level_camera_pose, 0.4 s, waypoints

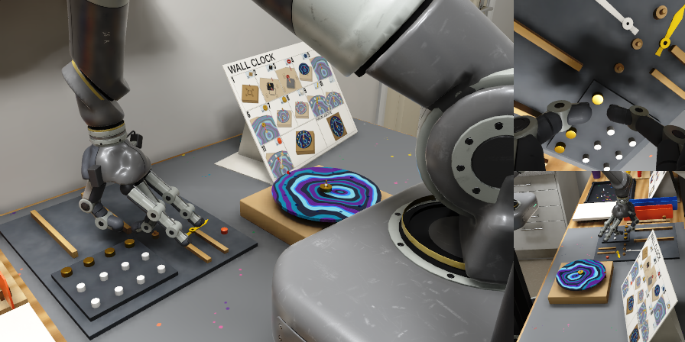R -238 477 727, 5 100 -1, 97 -5 -25, 18, tips 0 -21 158, 30 125 157, 0 19 160, -30 124 157. Base. Camera 529, 0 44 90, 100 1 0
R440619432505600499597495475018t500500500i500500500m500500500r500500500 B500500500

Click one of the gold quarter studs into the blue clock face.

R440626432505600499597495475017i500500501
